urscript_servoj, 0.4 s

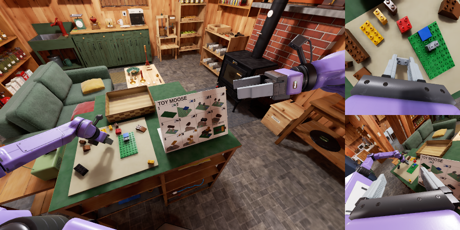R joints 112 60 89 98 140 72 -59, 490 -104 1314, -1 94 -33, 95 -10 -30, 94. L joints 100 93 61 109 62 62 -5, 462 468 902, 33 -4 -94, -11 -99 0, 30. Torso joints 803. Base. Camera 130 18 1522, 70 15 -70, 21 -98 0
servoj([1.9531, 1.0488, 1.5598, 1.7085, 2.4424, 1.2615, -1.0351]) # right
rq_move(0) # right
servoj([1.7392, 1.6287, 1.0680, 1.8948, 1.0858, 1.0852, -0.0851]) # left
rq_move(173) # left
set_torso([0.803])
set_base([0.000, 0.000, 0.0000])

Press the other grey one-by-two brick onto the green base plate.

servoj([1.9536, 1.0492, 1.5599, 1.7096, 2.4422, 1.2606, -1.0340]) # right
servoj([1.7524, 1.5440, 1.0660, 2.0607, 0.8257, 1.2491, 0.5125]) # left
rq_move(255) # left
set_base([0.000, 0.000, -0.0004])
